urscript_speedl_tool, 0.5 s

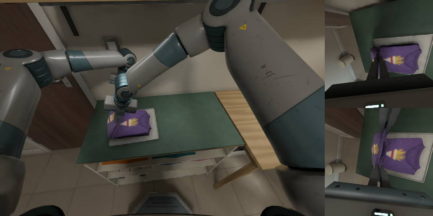R -229 503 365, -39 92 9, 92 37 16, 8. L -253 503 501, -33 92 -21, 92 37 15, 7. Base. Head 0 48. Camera 667, 0 75 67, 100 0 0

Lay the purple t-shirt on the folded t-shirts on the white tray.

speedl(in_tool([0.000, 0.022, -0.003, 0.03, 0.00, 0.01]), a=5) # right
rq_move(244) # right
speedl(in_tool([0.000, 0.023, -0.004, 0.02, 0.00, -0.01]), a=5) # left
rq_move(245) # left
set_base([0.000, 0.000, 0.000])
set_head([0.00, 0.00])
